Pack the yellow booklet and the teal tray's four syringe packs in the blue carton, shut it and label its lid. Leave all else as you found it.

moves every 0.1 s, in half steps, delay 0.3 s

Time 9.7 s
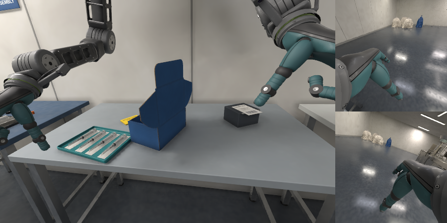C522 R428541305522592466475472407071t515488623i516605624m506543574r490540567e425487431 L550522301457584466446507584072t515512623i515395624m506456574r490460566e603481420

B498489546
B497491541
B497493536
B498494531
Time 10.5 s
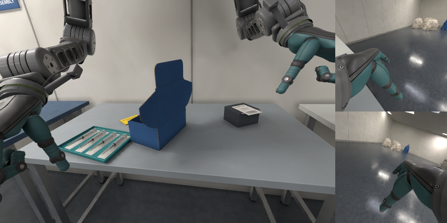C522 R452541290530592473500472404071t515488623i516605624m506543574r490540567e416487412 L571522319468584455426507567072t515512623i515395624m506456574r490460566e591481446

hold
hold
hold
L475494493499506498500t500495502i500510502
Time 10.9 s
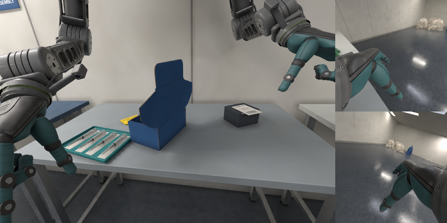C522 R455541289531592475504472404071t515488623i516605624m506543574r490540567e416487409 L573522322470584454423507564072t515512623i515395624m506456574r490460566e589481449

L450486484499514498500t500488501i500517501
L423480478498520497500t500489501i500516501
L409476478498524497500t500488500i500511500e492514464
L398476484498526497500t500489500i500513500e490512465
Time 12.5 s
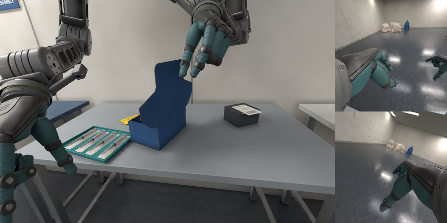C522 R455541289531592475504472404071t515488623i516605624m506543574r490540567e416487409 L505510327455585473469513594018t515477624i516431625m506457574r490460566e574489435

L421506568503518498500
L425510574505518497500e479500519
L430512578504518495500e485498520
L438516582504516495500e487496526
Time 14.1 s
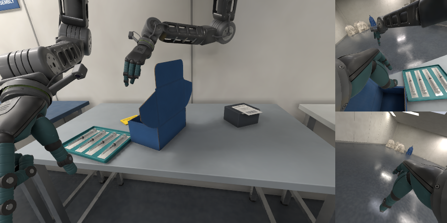C522 R455541289531592475504472404071t515488623i516605624m506543574r490540567e416487409 L465530400472596501520505598021t515478624i515428625m506456574r490460567e569483459

L550554575495520479500
L557554570494520477500
L560554565492520479500
L562554561491520477500
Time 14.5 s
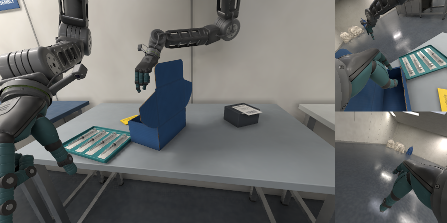C522 R455541289531592475504472404071t515488623i516605624m506543574r490540567e416487409 L474541418487599501533503594021t515478624i515428625m506456574r490460567e577479463

L565554554491520477500
L550552540495516482500
L532546524496510488500
L514528510498506494500
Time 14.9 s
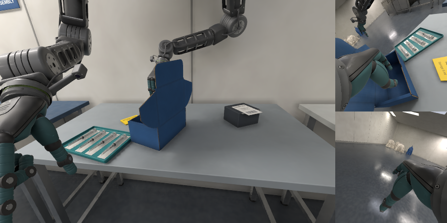C522 R455541289531592475504472404071t515488623i516605624m506543574r490540567e416487409 L488553432504600496548502588021t515478624i515428625m506456574r490460567e585476465

hold
hold
hold
L503522500t500495500i500505500e495508489
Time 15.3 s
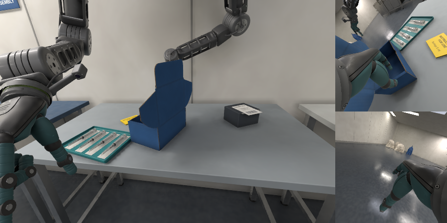C522 R455541289531592475504472404071t515488623i516605624m506543574r490540567e416487409 L494561436511599492554500584021t515478624i515428625m506456574r490460567e586476464

L506546501e489514484
L503552500i500505500
L500544500t500496500i500505500
L498526501t500497500i500505500
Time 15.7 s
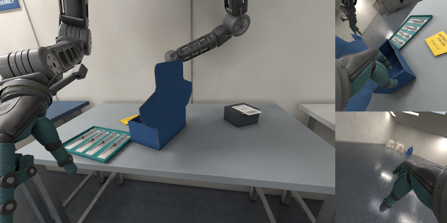C522 R455541289531592475504472404071t515488623i516605624m506543574r490540567e416487409 L495566436511599493554500584017t515475624i515431626m506456574r490460567e585477462

Lt500497500i500505500
Lt500496500i501506500
Li501506500
Lt500496500i501506500
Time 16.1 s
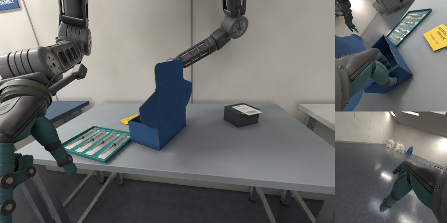C522 R455541289531592475504472404071t515488623i516605624m506543574r490540567e416487409 L495572437511599493554500584010t515471624i515437626m506456574r490460567e582479461

Lt499496500i500506500
Li500506500
L504500499t500501500i501506500
L522500497500502500500t501496499i501506498r500500499
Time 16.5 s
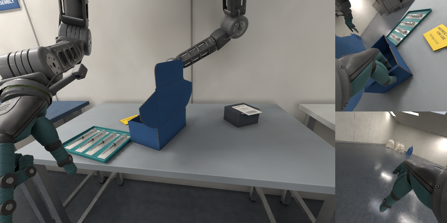C522 R455541289531592475504472404071t515488623i516605624m506543574r490540567e416487409 L495572437511599493554500584003t515467624i516443626m506456574r490460567e582479461

L540502494499506498500t501488496i502512495m500500497r500500497
L550502492499514498500t502478492i503516492
L552502490500520500500t502477491i503515492m500500497r500500497
L552502488500524500500t503474491i503519491m500500497r500500497
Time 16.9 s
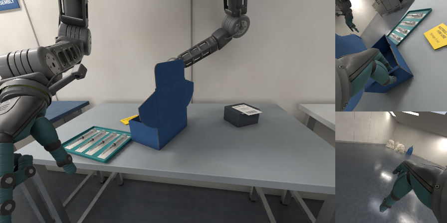C522 R455541289531592475504472404071t515488623i516605624m506543574r490540567e416487409 L499572436511599492556500583001t515469625i517449625m506456574r490460566e586477461

L550500487500528500500t501476493i501522491m500500497
L547500484500530500500t501478493m500500497r500500497
L551502482500532500500t503479493m500500497r500500497
L549504480500534500500
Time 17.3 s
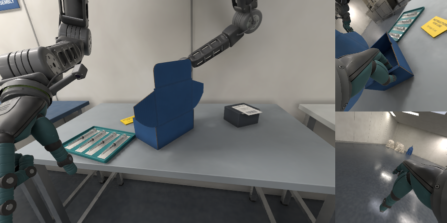C522 R455541289531592475504472404071t515488623i516605624m506543574r490540567e416487409 L510572433510599490569500572000t515464624i517446626m506456570r490460562e599474456

L547504477500536500500m500500497r500499497e549480456
L543504475500536500500e546482451
L541504471500536500500m500500497r500499498
L535504473500536500500
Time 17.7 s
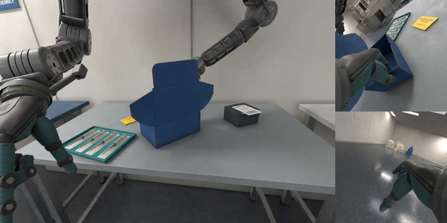C522 R455542289531592475504472404071t515488623i516605624m506543574r490540567e416487409 L520572429507599488585500552000t515466625i516447626m506456566r490459559e610469449

L528504473499536498500m500499498r500499499
L522504475499536498500
L518504477500534500500
L518504480502528499500
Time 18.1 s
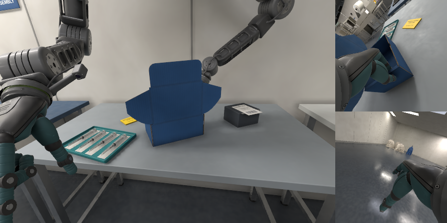C522 R455541289531592475504472404071t515488623i516605624m506543574r490540567e416487409 L527571423504599486596500528000t515466625i516447626m506456564r490458557e618465438

L513504484502522499500
L506504491500514500500
hold
hold
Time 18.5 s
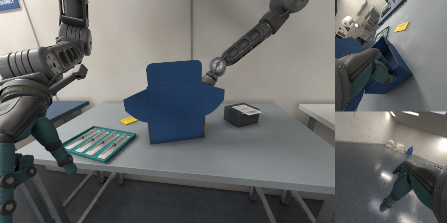C522 R455541289531592475504472404071t515488623i516605624m506543574r490540567e416487409 L531571419501599486600500507000t516466625i516447626m506455563r490458556e621463425

hold
R503508518499490506500t500505501i499496501 Lt502482494i503516494r500499500
R507516534500480510500 L500502500t501494498i501506498r500499500
R507520544499472513500i500496501 L498496501t500501500i500499500r500501500
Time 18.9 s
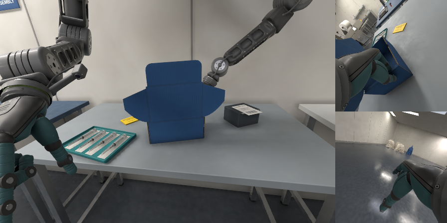C522 R455541289531592475504472404071t515488623i516605624m506543574r490540567e416487409 L531571419500599486600500505000t516466625i516447626m506455563r490458556e621463424

R507520549498466514500t500507502i500493502r500500499 L500488503t500504500i499497500r500501500
R506520550498466514500t500521503i501479503m500500498r500500497 L498474501t500505500i499496500
R506520547500466514500t500509502i500491502m500500499r500500499 L500462500t499516499i498482498m500502503r500501504
R506518547500464514500t501521501i501479501m500500498r500501498 L502454499t499519499i498477499m500501507r500502506
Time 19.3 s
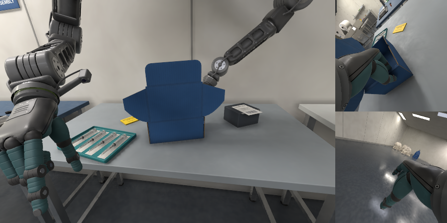C522 R457545298527594479525472407063t515493624i515600625m506543574r490540566e403482409 L531570419500599486600500505003t516468625i516445626m506455563r490458556e622462423

R503516547501464512500t502532496i502469496m500500497r500500497 L500452500t499512499i499481499m500501505r500502506
R500518549502464510500t501534495i502467495 L502466506507492503500i500491500m500500503r500501506
R500518552502464510500t499479498i499523498m500500502r500500503 L507482510512482506500t500499500m500500505r500500504
R495518559502464510500i498537500r500500504 L509488513517474507500m500500505
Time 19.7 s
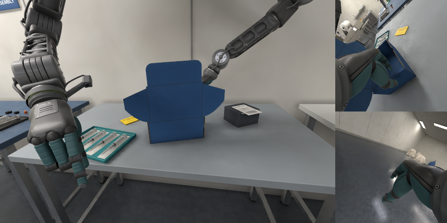C522 R458550309521597485551476417026t516518627i516574628m506543572r490540564e388474403 L531561419500599486600500505029t515485624i514424625m506457568r490460561e626457423

R494518568506464508500 L513488518522470507500i500501500m500500505
R487522580508464504500t500486498m500500502 L511486516522470504500r500500501
R483522588511468502500m500500501 L511486516523472501500
R480518575512478499500 L509490513519478499500
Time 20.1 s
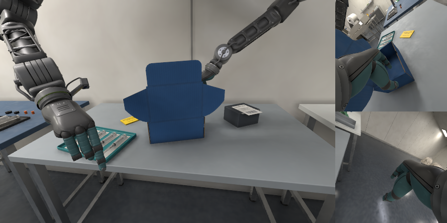C522 R457554322517598492573482434053t515501625i515595626m506543573r490540566e376462392 L533557422497600498597503522029t515484624i515422625m506457573r490460565e628453429

R484510558510488498500 L509492506513484498500
R486508546509492499500 L508494504509486499500e504492499
R488508550509492499500 L507494507510486500500e504492502
R479510561510494498500 L509492506514482500500
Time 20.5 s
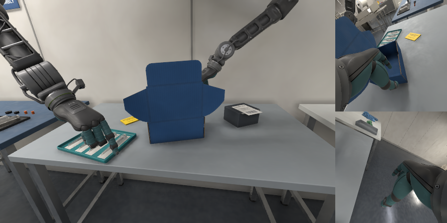C522 R452557338517598502583487447058t515497624i515597625m506543574r490540566e369449378 L535555425497599511592499539029t515484624i515423625m506457574r490460566e630451432

R468512586514498495500 L512488506519476499500
R460514604517500493500 L513488508522472497500
R460514606518504495500 L515488507522470497500
R459510602517508496500 L516488501522470497500
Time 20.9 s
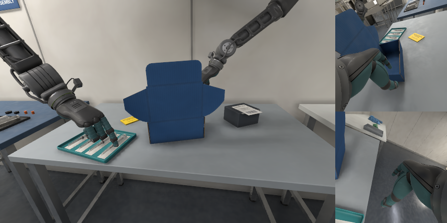C522 R447559351519598510585489449059t515497624i515597625m506543574r490540566e368442371 L537553427495598521586494551029t515484624i515423625m506457574r490460566e631448433

R459510605515510497500 L518488502522470497500
R459510602513512498500 L516488499520468498500
R462512602513514501500 L516490499519468496500
R466514605511514502500 L516490499521470495500
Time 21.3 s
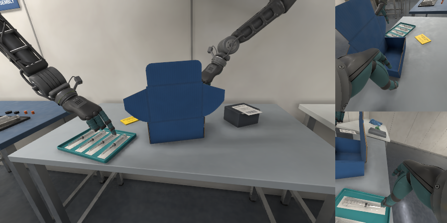C522 R439561374523595520582492443059t515497624i515597625m506543574r490540566e365439375 L540550428490593536572482567029t515484624i515423625m506457574r490460566e633444435

R470516607510514503500 L518490495521470495500
R479518605508514504500e506524525 L519490492519468496500
R488522608506512505500e511534526 L520490493519468496500
R499526606505510507500 L519490492521468495500
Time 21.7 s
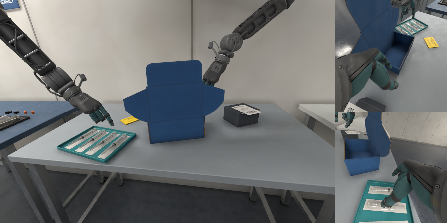C522 R431564397525593526575498434059t515497624i515597625m506543574r490540566e364441382 L543547428483587546553468579029t515484624i515423625m506457574r490460566e634441436

R509532606505508507500 L518490490521468495500
R521536603500506507500 L518492487518470495500
R533538599497506507500 L520492486518470495500
R539540594496506508500 L520492486519468496500
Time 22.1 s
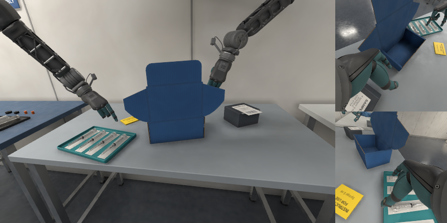C522 R430570421523593527570504428059t515497624i515597625m506543574r490540566e368449389 L547545427474580554532454583029t515484624i515423625m506457574r490460566e635437437

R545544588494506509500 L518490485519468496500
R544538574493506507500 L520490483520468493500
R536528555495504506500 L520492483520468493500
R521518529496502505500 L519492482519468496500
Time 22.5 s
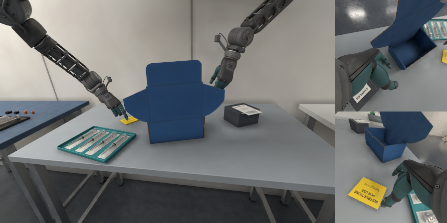C522 R438579441519595523566505425059t515497624i515597625m506543574r490540566e377463403 L551542424463573557510442581029t515484624i515423625m506457574r490460566e636433437

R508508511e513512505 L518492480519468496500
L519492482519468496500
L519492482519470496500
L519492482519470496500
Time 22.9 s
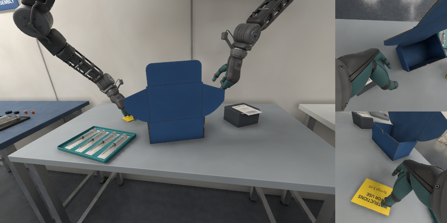C522 R443583449517597520564505423059t515497624i515597625m506543574r490540566e383468410 L554540420451566557489430571029t515484624i515423625m506457574r490460566e637430437

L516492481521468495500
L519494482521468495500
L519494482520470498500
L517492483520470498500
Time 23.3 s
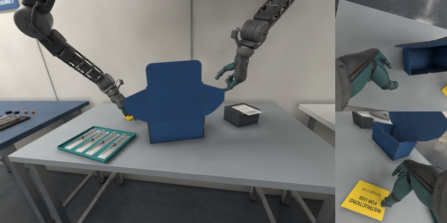C522 R443583449517597520564505423059t515497624i515597625m506543574r490540566e383469410 L558538416440559553472421555029t515484624i515423625m506457574r490460566e638428437

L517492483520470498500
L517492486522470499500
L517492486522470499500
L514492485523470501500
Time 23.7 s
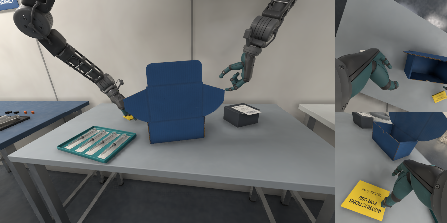C522 R443583449517597520564505423059t515497624i515597625m506543574r490540566e383469410 L561536412429553547460415534029t515484624i515423625m506457574r490460566e638426436

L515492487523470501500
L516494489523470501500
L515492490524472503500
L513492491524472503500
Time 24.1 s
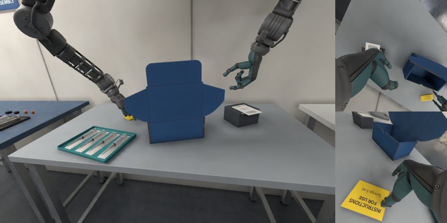C522 R443583449517597520564505423059t515497624i515597625m506543574r490540566e383469410 L564534408419545537455411509029t515484624i515423625m506457574r490460566e639425436

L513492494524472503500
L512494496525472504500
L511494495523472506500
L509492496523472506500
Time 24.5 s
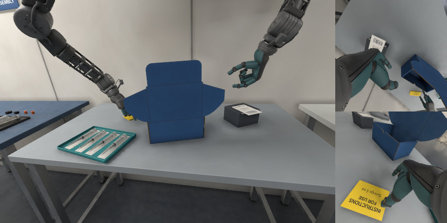C522 R443583449517597520564505423059t515497624i515597625m506543574r490540566e383469410 L567532406411538526458411483029t515484624i515423625m506457574r490460566e639424436

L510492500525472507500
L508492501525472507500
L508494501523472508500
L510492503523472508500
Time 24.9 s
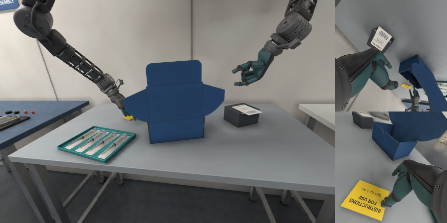C522 R443583449517597520564505423059t515497624i515597625m506543574r490540566e383469410 L569530405405530512468414459029t515484624i515423625m506457574r490460566e639423436

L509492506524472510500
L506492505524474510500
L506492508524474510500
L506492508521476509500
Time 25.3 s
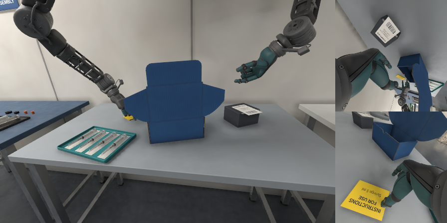C522 R443583449517597520564505423059t515497624i515597625m506543574r490540566e383469410 L571528404403523496485422439029t515484624i515423625m506457574r490460566e639422437

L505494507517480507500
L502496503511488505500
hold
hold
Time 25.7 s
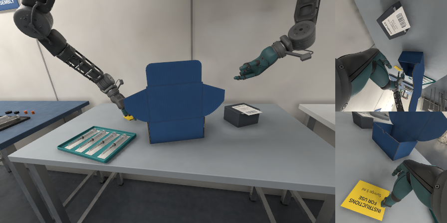C522 R443583449517597520564505423059t515497624i515597625m506543574r490540566e383469410 L572526405403518481502432427029t515484624i515423625m506457574r490460566e639422437

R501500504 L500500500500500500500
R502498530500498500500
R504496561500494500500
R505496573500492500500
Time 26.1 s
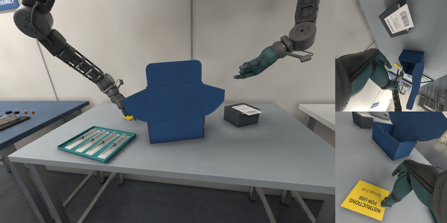C522 R443583449517597520564505423059t515497624i515597625m506543574r490540566e383469410 L572526405404517480504434425029t515484624i515423625m506457574r490460566e639422438

R506498564500494500500
R504498537
hold
hold
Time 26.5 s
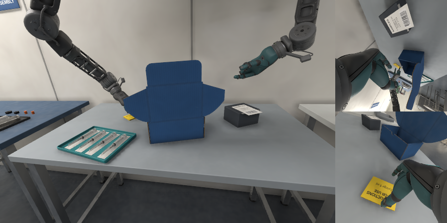C522 R444582463516597521567505426059t515497624i515597625m506543574r490540566e387470417 L572526405404517480504434425029t515484624i515423625m506457574r490460566e639422438

hold
R500502500
R500506500500498500500
R500510500
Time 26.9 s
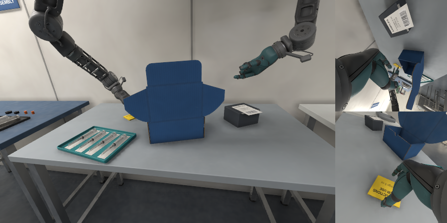C522 R444582464516597521568505426059t515497624i515597625m506543574r490540566e388470418 L572526405404517480504434425029t515484624i515423625m506457574r490460566e639422438

R499512498
R499512498
R500510500
R500510500
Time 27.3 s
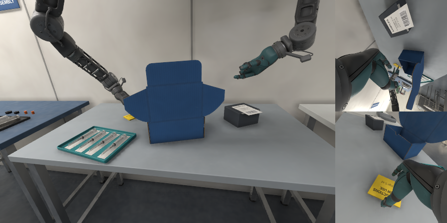C522 R444584464516597521568505427059t515497624i515597625m506543574r490540566e389471418 L572526405404517480504434425029t515484624i515423625m506457574r490460566e639422438

R500512500
R500512500
R500512500
R500510500
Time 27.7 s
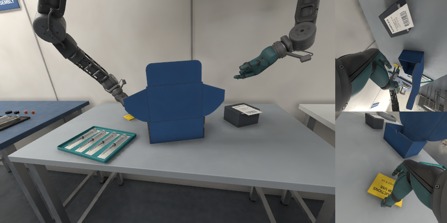C522 R444586464516597521568505427059t515497624i515597625m506543574r490540566e391472418 L572526405404517480504434425029t515484624i515423625m506457574r490460566e639422438

R500500500
hold
hold
hold
